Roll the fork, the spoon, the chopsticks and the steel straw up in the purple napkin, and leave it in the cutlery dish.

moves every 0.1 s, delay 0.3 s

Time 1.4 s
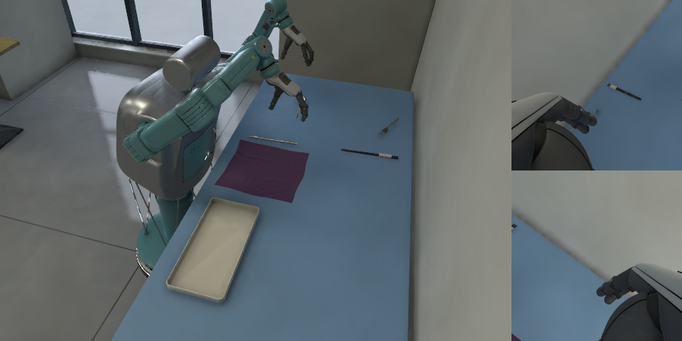C541 R528681534500600500589500454096t515488623i521606624m504606625e461653491 L543689644500600500411500546096t515512623i521394624m504394625e497698691

hold
B499502499
B497508496
B493515493
B489523490
B486531486
B484538483
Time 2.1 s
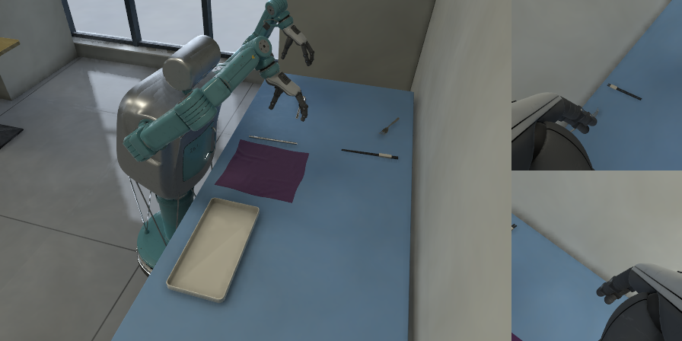C541 R528681535500600500588500453096t515488623i521606624m504606625e461653492 L543689645500600500412500547096t515512623i521394624m504394625e498698692

B482543480
B480548478
B477553476
B476557474
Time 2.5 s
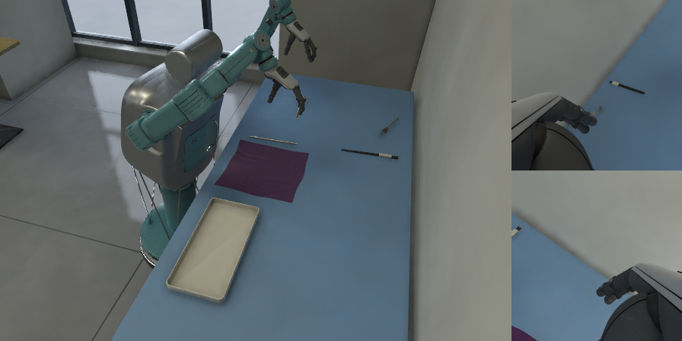C541 R527681548500600500586500448096t515488623i521606624m504606625e457653509 L548689657500600500414500552096t515512623i521394624m504394625e506698706

B475560472
B474562471
B473563471
B473564472
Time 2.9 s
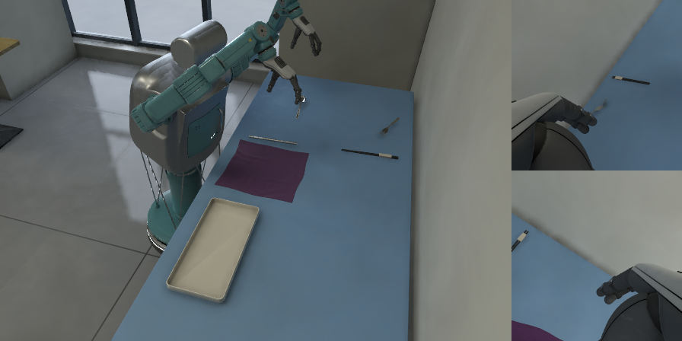C541 R526681566500600500581500442096t515488623i521606624m504606625e453653533 L556689672500600500419500558096t515512623i521394624m504394625e518698725

B474563472
B475561472
B476558473
B477554475
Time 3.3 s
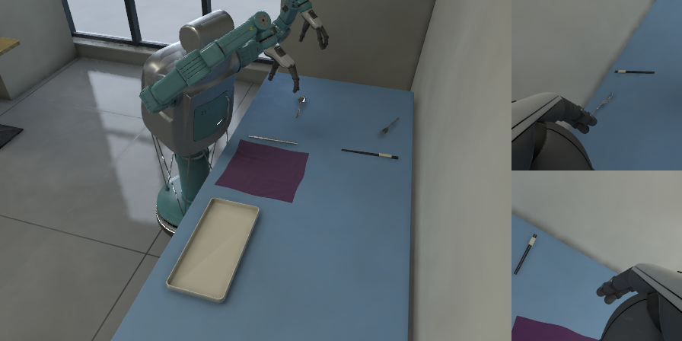C541 R527681587500600500576500435096t515488623i521606624m504606625e452653560 L566689690500600500424500565096t515512623i521394624m504394625e533698746

B479550477
B481545480
B483538482
B486532485
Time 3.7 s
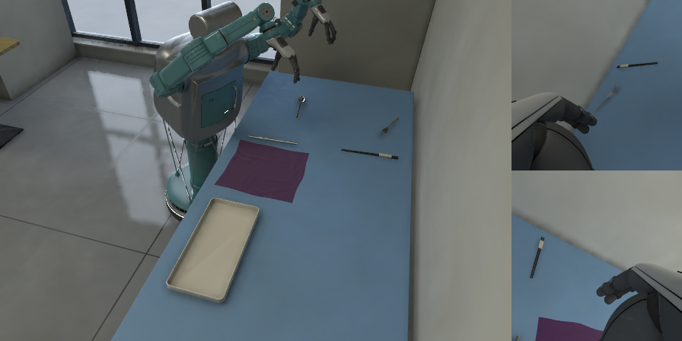C541 R529681602500600500571500429096t515488623i521606624m504606625e452653578 L576689702500600500429500571096t515512623i521394624m504394625e545698758

B489525488
B492518492
B495510495
hold
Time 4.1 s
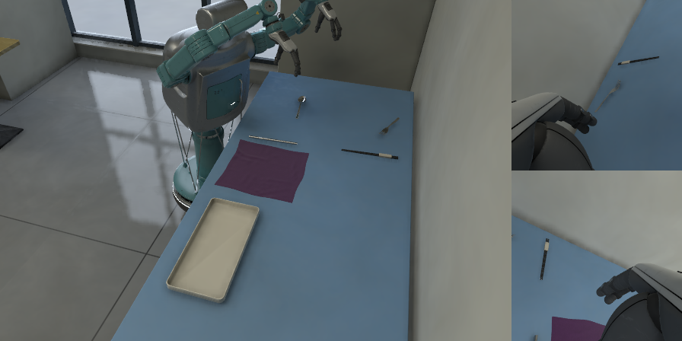C541 R532681613500600500567500426096t515488623i521606624m504606625e453653595 L583689711500600500433500574096t515512623i521394624m504394625e556698770

hold
hold
hold
hold
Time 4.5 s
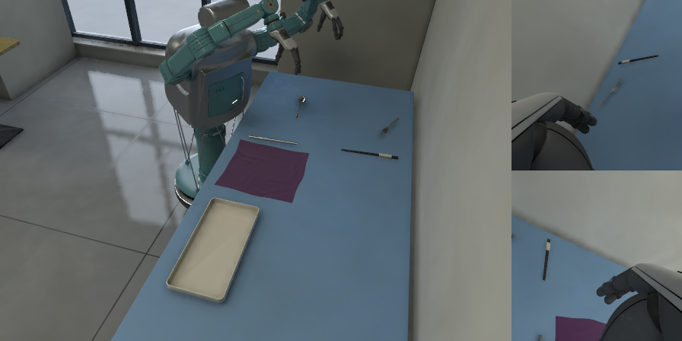C541 R532681616500600500566500425096t515488623i521606624m504606625e454652600 L585689713500600500434500575096t515512623i521394624m504394625e560698773

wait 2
Lm500503500
Li498500500m500520498
Li496500500m500547483
Li495500500m502555459
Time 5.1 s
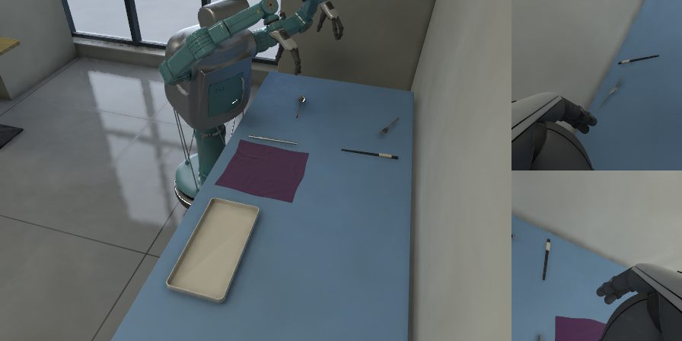C541 R532681616500600500566500425096t515488623i521606624m504606625e454653600 L585689713500600500434500575096t515512623i521394624m504394625e559698773

Lm502538455
Li498500500m502514469
hold
Lm500500496
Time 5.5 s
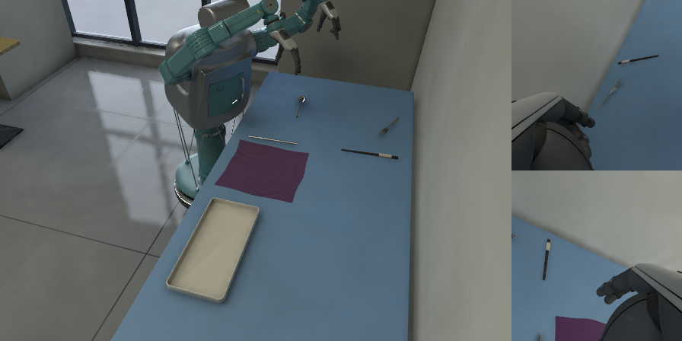C541 R532681616500600500566500425096t515488623i521606624m504606625e454653600 L585689713500600500434500575073t515512623i516395624m506454588e560698773

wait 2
L501500500
L502501501
L503501501499499501500
L504502501498498501500
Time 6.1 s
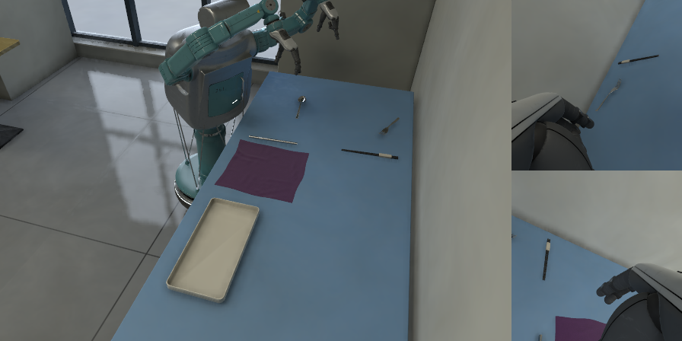C541 R532681616500600500566500425096t515488623i521606624m504606625e454653600 L585689713500600500434500575072t515512623i516394624m506456575e560698773

L505502501498498502500
L507503502498498502500e501504501
L508504502498497502500e501505500
L509505502497497502500e499505502
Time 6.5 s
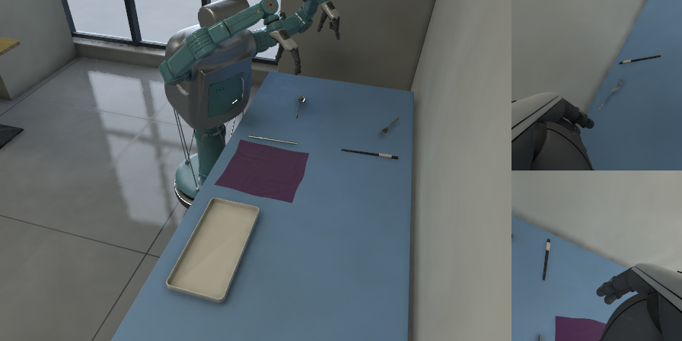C541 R532681616500600500566500425096t515488623i521606624m504606625e454652600 L586689713499600499433500574072t515512623i516394624m506456575e559698774

L510505502497497502500e500505502
L511506503497497503500e500506502
L512508503497496503500e499506502
L514510503496496504500e499507502
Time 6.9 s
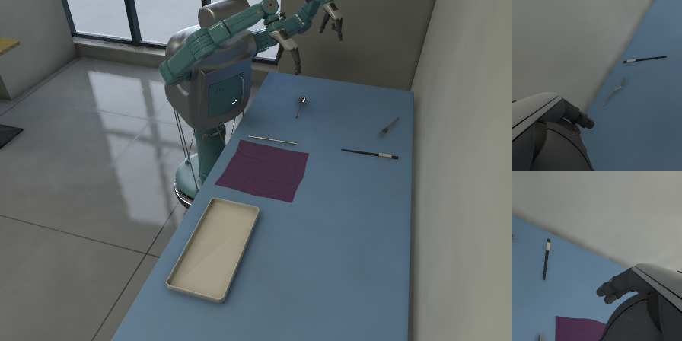C541 R532681616500600500566500425096t515488623i521606624m504606625e454653600 L589691714496600495430500572072t515512623i516394624m506456575e559700774

Re500500500 L514511502496496504500e500510500
L515512501495496504500e500510499
Re501500500 L516513500495496504500e500511499
L516516500495496505500e500513498
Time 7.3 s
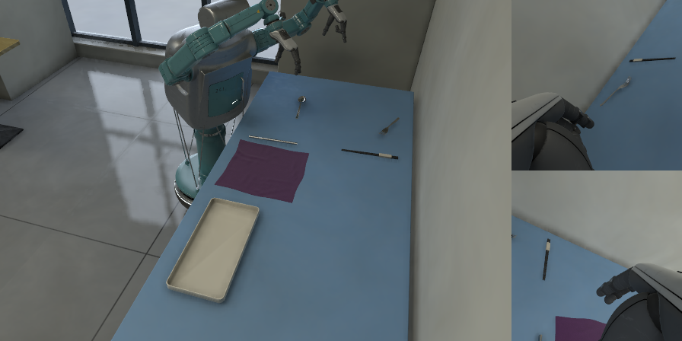C541 R532681616500600500566500425096t515488623i521606624m504606625e454653600 L595695715490599489426500567072t515512623i516394624m506456575e558704774

L517516498495496505500e501513497
L517519496495497505500e502513496
L517520494495497505500e503513495
L517522492496497505500e505514492
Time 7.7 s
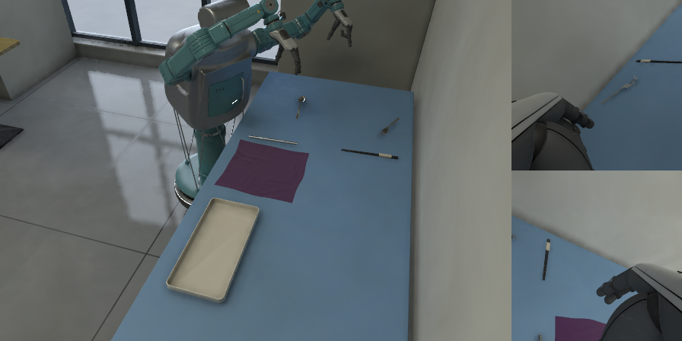C541 R532681616500600500566500425096t515488623i521606624m504606625e454653600 L601701714484597481422500563072t515512623i516394624m506456575e559708773

L517523489496498505500e506515490
L516523486496499505500e506513490
L515523483496499505500e507513488
L515523480497499505500e508512486
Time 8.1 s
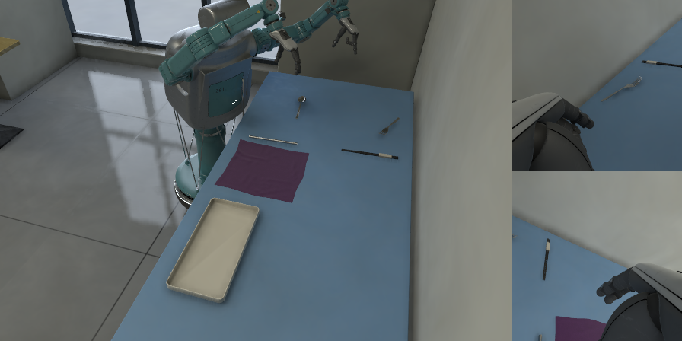C541 R532681616500600500566500425096t515488623i521606624m504606625e454653600 L608709711478594474420497560072t515512623i516394624m506456575e561714770

L514523477497500504500e509511485
L513523475498501503500e509510484
L512522473499501503500e510509482
L510519470499502502500e511506481
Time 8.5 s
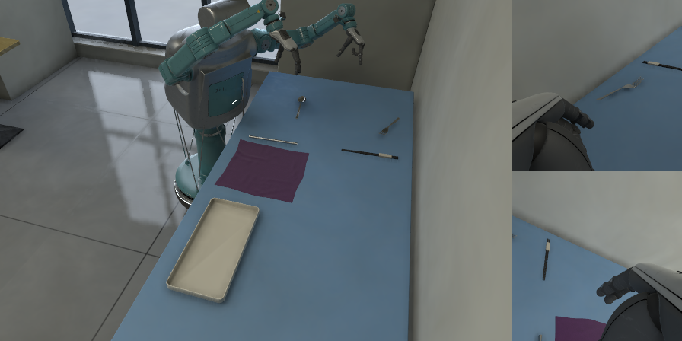C541 R532681616500600500566500425096t515488623i521606624m504606625e454653600 L614717704471591469419494559072t515512623i516394624m506456575e563718766

L509518468500502501500e511505480
L509515468501502500500
L508513468501503500500
L507511468502503499500e510497479
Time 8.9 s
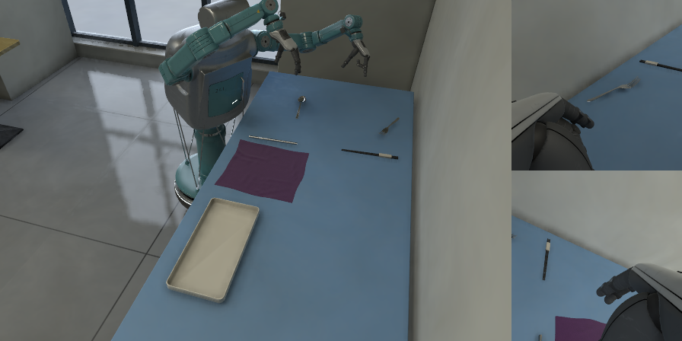C541 R532681616500600500566500425096t515488623i521606624m504606625e454653600 L619727691466589469421492561072t515512623i516394624m506456575e568721757

L506509468503503498500e510494480
L506507470503502497500e509492482
L506506471503502496500e509491482
L506503474504502495500e508489483
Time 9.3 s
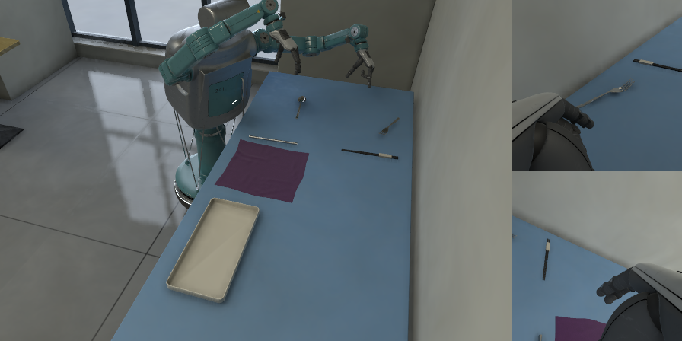C541 R532681616500600500566500425096t515488623i521606624m504606625e454653600 L622733677465590473424490564072t515512623i516394624m506456575e573720747

L506501477504502494500e508488484
L507499479505502494500e507487484
L508498481505502494500e506486485
L508496484504501493500e506484487
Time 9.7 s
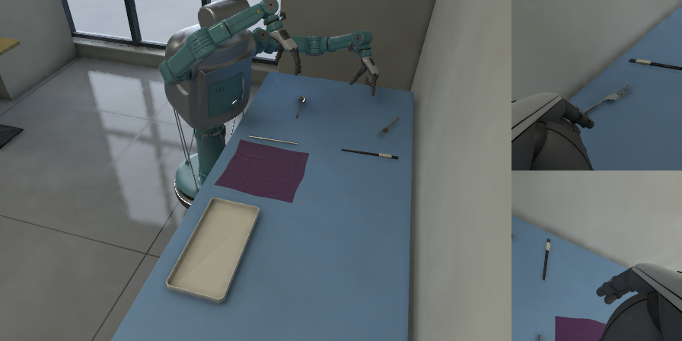C541 R532681616500600500566500425096t515488623i521606624m504606625e454653600 L624735667469593478426491566072t515512623i516394624m506456575e576717741

L508495487504501493500e504485489
L509493489505500493500e503485489
L509493491505500493500e503485490
L509493493504500493500e503485492
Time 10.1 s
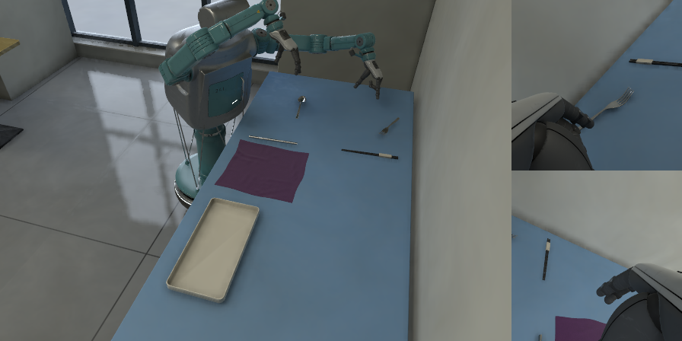C541 R532681616500600500566500425096t515488623i521606624m504606625e454653600 L628734658478597486427493568072t515512623i516394624m506456575e579710734

L509492495504500493500e502487493
L509492497504499494500e501488494
L508492498503499495500e501490494
L507492499503500495500e500491496
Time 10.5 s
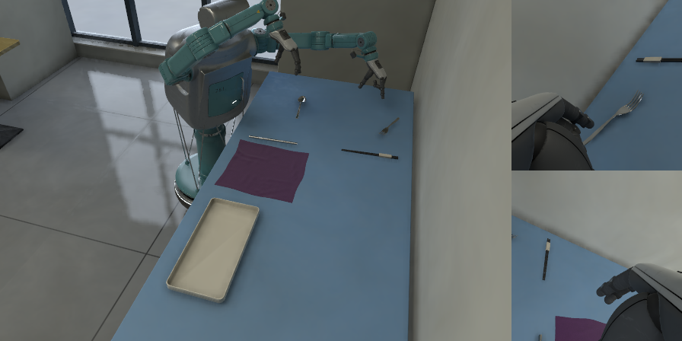C541 R532681616500600500566500425096t515488623i521606624m504606625e454653600 L632731655487599492426496567072t515512623i516394624m506456575e580705731

L506493500503500495500e500490498
L506495500502499496500e500491499
L505496500501499497500
L503497500501500498500
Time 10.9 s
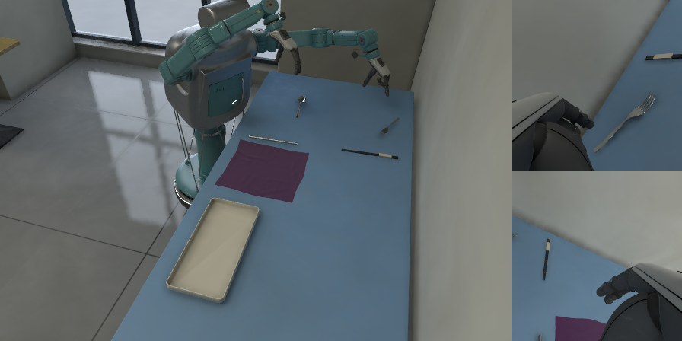C541 R532681616500600500566500425096t515488623i521606624m504606625e454653600 L636727655496600498426498567072t515512623i516394624m506456575e580699728

L501498500
L501499500
hold
hold
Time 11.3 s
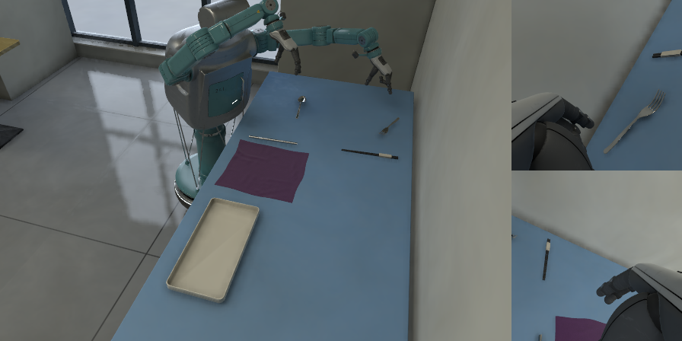C541 R532681616500600500566500425096t515488623i521606624m504606625e454653600 L638726655500600500425500566072t515512623i516394624m506456575e580698727

hold
Ri499500500m500496500
Ri497500500m500476497
Ri496500500m501450480
Ri495500500m502446456
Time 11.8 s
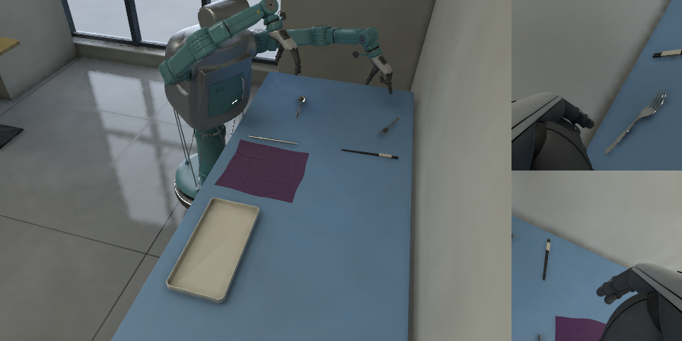C541 R532681616500600500566500425096t515488623i521606624m504606625e454653600 L638726655500600500425500566072t515512623i516394624m506456575e580698727

Rm502467457
Rm501489475
Rm500497492
Rm500499495
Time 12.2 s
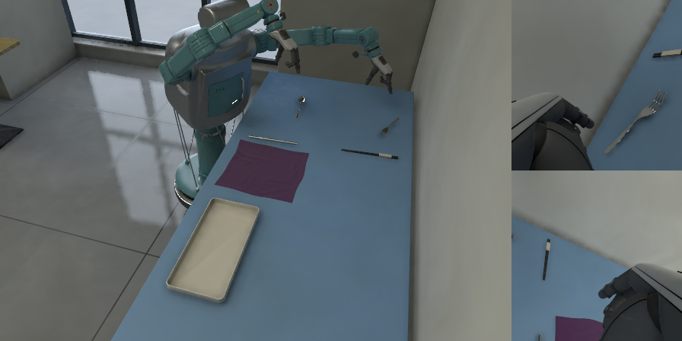C541 R532681616500600500566500425073t515488623i516605624m506546586e454653600 L638726655500600500425500566072t515512623i516394624m506456575e580698727

hold
Rt500502501i500494502 Lt500498500i500501500
R502505505t500507502i500487502 L502502498t500493502i500507502
R505512511500499500500t500512501i500484498 L504505495500500499500t500488501i500512501
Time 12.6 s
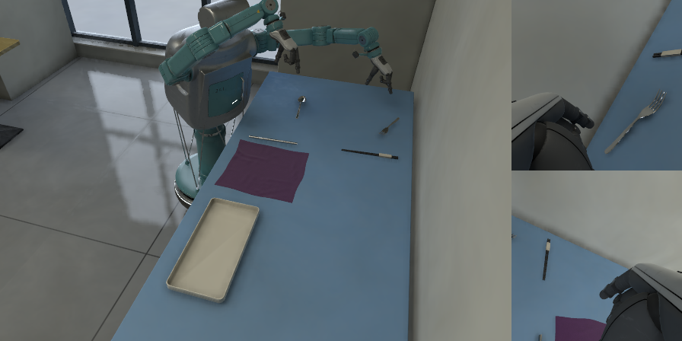C541 R532681616500600500566500425072t515488623i515605624m506544575e454653600 L638726655500600500425500566072t515512623i516394624m506456575e580698727

R508518515500497500500t500512501i500489496 L506507493499499499500t500487500i500515497
R508521517500496500500t500510500i500491489 L507508492499499499500t500489496i500512494
R509524520500495500500t500505499i501489485 L508509492499500498500t500491491i500511486
R510526523500493500500t500502497i501490487e511507504 L508510491498500497500t500488484i500511486
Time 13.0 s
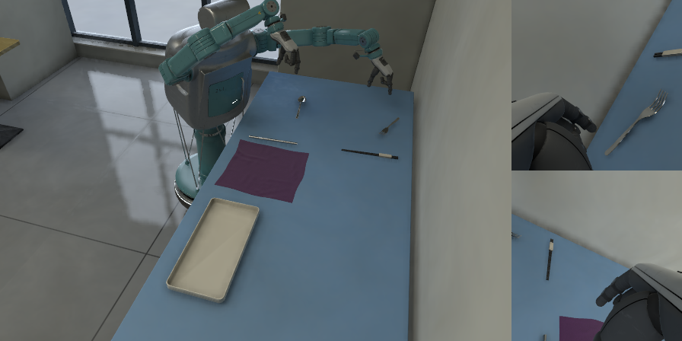C541 R533684619500600500567500426056t515496625i515589624m506544575e455653600 L640727653501600500425501566057t515503625i516405625m506456575e580698726

R512529525500491500500t500505492i501491493e512509504 L509510490497499497500t501490486i501510490
R513532527500489500500t501510484i501491498e514512504 L509510490497499497500t501489491i501510496
R513534528500488500500t501510484i501495500e516515504 L510512490498500497500t501489497i501509499
R513535529500487500500t501510489i501496500e516515505 L510513489497500497500
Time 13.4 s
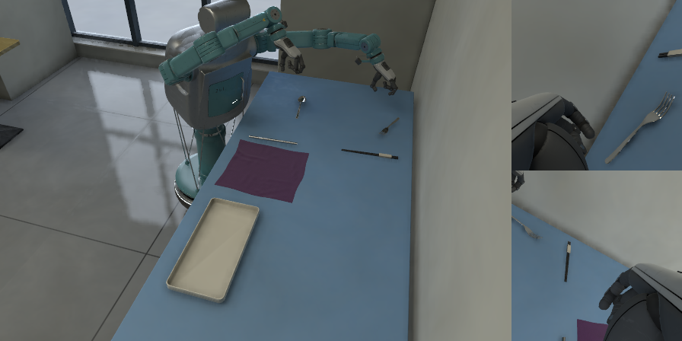C541 R538696629500600500575500433038t515506623i516575608m506544575e461657602 L643731649504600497424505565031t516486610i516424609m506456575e580700722

R513536529501486500500t500510495i500498500 L510513489497499496500t500498500
R513538528501486500500t501507499i500499500 L510514489497499496500
R512539525500487500500t500501500i501496499m500500499 L510514488497499496500t500501500
R511540523500487499500t500499500i500499500m500500499 L510514490497499496500t500501499i500501499
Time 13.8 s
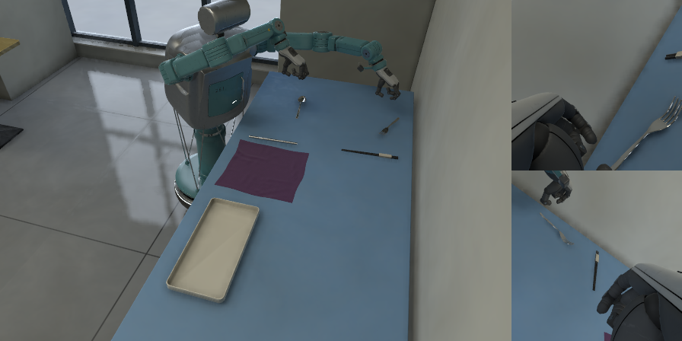C541 R544711641500600500586500449021t516520607i517568608m506544575e468664604 L648736644509599493424511564016t517476607i517432608m506456575e580702719

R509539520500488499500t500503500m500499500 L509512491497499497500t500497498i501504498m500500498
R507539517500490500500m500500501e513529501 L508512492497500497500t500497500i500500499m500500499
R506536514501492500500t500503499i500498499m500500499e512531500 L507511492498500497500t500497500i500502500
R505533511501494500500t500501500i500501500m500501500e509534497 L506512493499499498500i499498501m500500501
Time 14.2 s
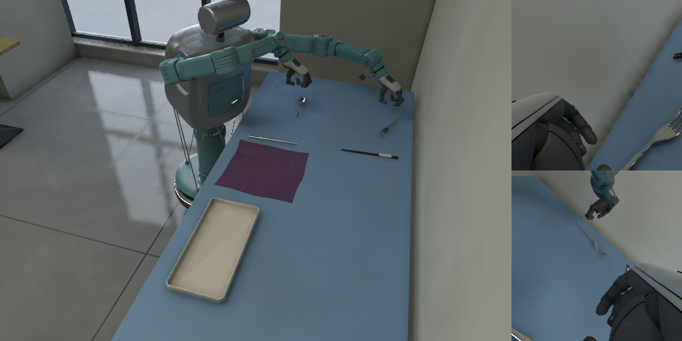C541 R549728651500600499594500466017t517523607i518567607m506543574e475674606 L652742640513598489424518563016t517476606i517433607m506456574e580706715

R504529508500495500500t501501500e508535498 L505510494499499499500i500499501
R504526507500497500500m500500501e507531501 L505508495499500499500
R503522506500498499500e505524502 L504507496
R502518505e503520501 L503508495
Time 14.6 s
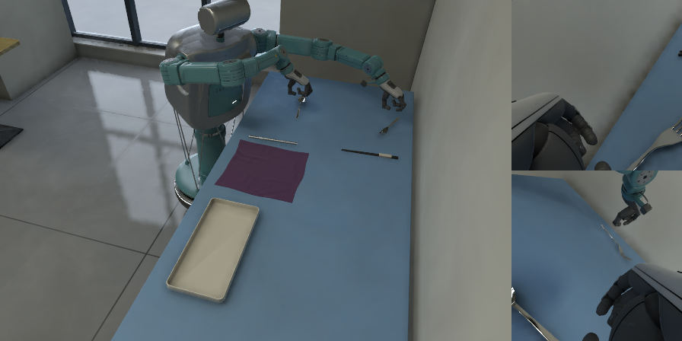C541 R551741656500600500597501475015t517526606i517567607m506544574e479684606 L655747637516598487424521562014t517473606i517433607m506456574e579708712

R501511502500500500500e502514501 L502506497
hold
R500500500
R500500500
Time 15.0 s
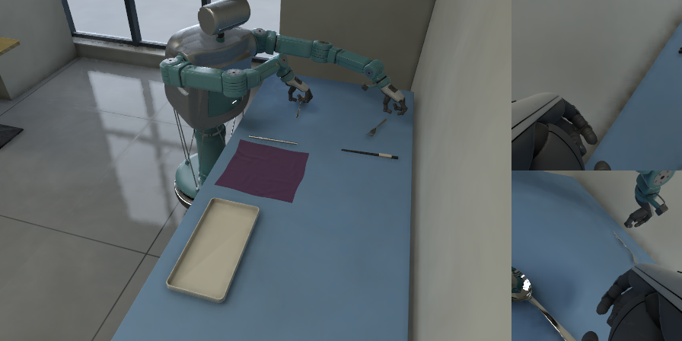C541 R552750658500600500597500477014t518526606i517568607m506544574e481697606 L656750635517598486425522562014t517473606i517433608m506456574e579709707

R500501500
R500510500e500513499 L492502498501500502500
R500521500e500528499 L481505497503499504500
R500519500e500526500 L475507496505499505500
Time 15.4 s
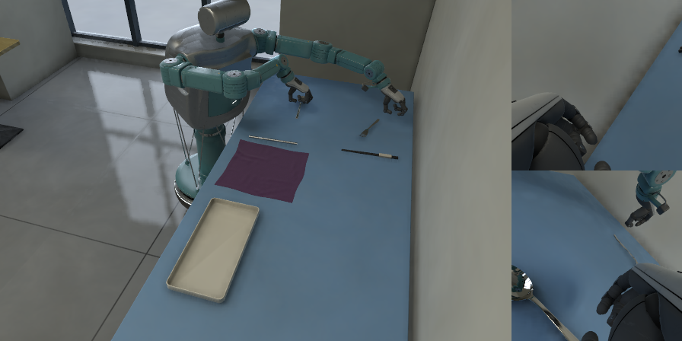C541 R552750658500600500597500477014t518526606i517568607m506544574e481697607 L656750635517598486425522562014t517473606i517433608m506456574e579709707

R500508500 L474508496505499506500
L474506496505499506500
L474507496505499506500
L474508496505499507500e500496501
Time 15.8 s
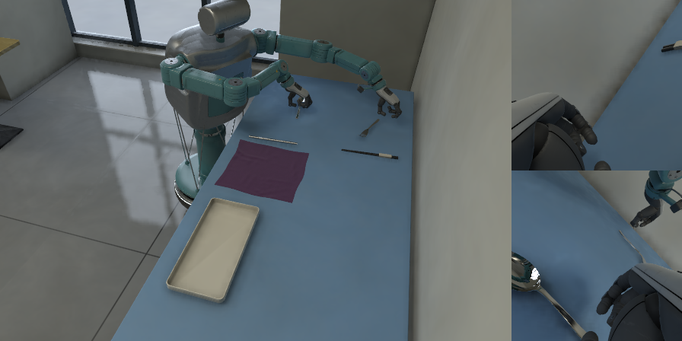C541 R552756658500600500597500477014t518526606i517568607m506544574e481706606 L647753633511599492423514562014t517473606i517433608m506456574e579709710

R500501500 L475508496505499507500
R500508500e499509500 L483512497
R500516500e499516500 L493518499501500502500
R500517500e499516500 L499518500
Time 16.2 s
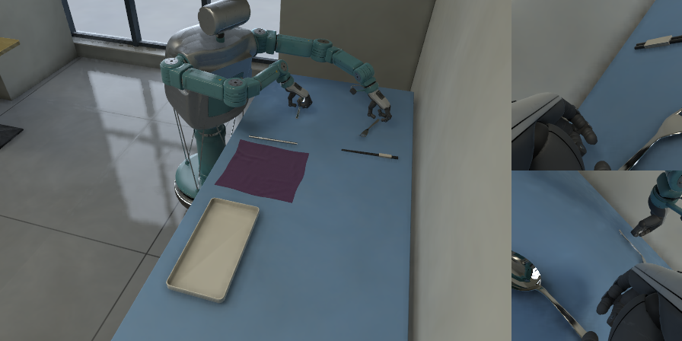C541 R552756658500600500597500477014t518526606i517568607m506544574e481705606 L636756632502600499421502561014t517473606i517433608m506456574e579709711

R500513500e498514500 L500513500
R500509500e498513501 L500509500
R500508500e498512501 L500508500
R500507500e499508501 L500507500
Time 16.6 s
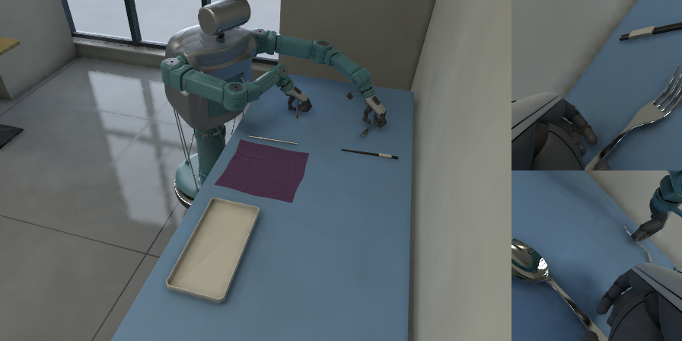C541 R552763658500600500597500477014t518526606i517568607m506544574e481712607 L634763632500600500421500561014t517473606i517433608m506456574e579711711

hold
Li499499501
Rt499499501i499500502 Lt500501501
Rt500501501 Lt501499501i500500501
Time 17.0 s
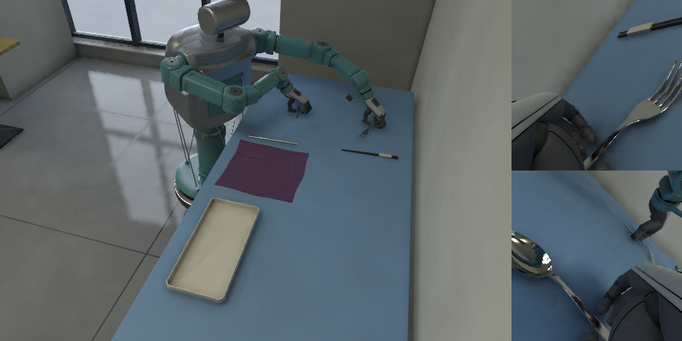C541 R552764658500600500597500477014t517526606i517567607m506544574e480715607 L634764632500600499421501561013t517473606i517433607m506456574e579712711

R500503500t500504501i500496501 L500503500t501496501i500504501
R500501500 L500501500
Rt500504500i500496501 L500501500t501496500i501504501
Ri500496501 Li500505501
R499502500t500502500i500495501 L499502500t500498500
R499503500t500502500i500495500 L499503500t500498500i501505500
Rt500502500i500495500 Lt500497500i501505500
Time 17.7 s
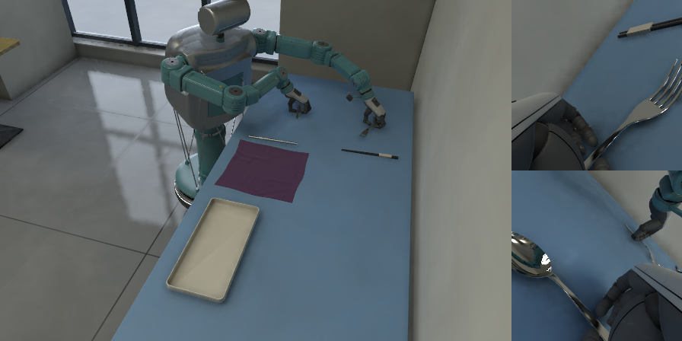C541 R552764658500600500597500477008t517531606i518564607m506544574e481715607 L634764632500600500421500561007t518469607i518437608m506456574e579712711

R499502500t500503500i500495500 L500502500t500497500i501505500
Rt500503500 L500501500t500497500i500505500
R500501500t501500500i500500501 Lt500501499i500501499
R500500500t501502498i501498498m500500499 L500500500t500497497i500504497m500500498
